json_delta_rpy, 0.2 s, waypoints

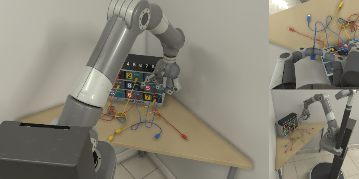R 594 -260 219, 2 7 -100, 43 90 7, 0, tips 0 -12 158, 30 106 170, 0 7 160, -30 106 170. Base. Camera -419 -239 955, 80 10 -59, 12 -99 -1

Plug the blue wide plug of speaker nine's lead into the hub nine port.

{"arm": {"position": {"x": 36.2, "y": 26.6, "z": 16.9}, "rotation": {"roll": -5.0, "pitch": 3.3, "yaw": 13.4}, "thumb": {"thumb_x": 0.0, "thumb_y": 15.0, "thumb_z": -10.0}, "index": {"index_x": 0.0, "index_y": -0.4, "index_z": 0.9}, "middle": {"middle_x": 0.0, "middle_y": -24.0, "middle_z": -17.0}, "ring": {"ring_x": 0.0, "ring_y": -2.0, "ring_z": 1.0}}}
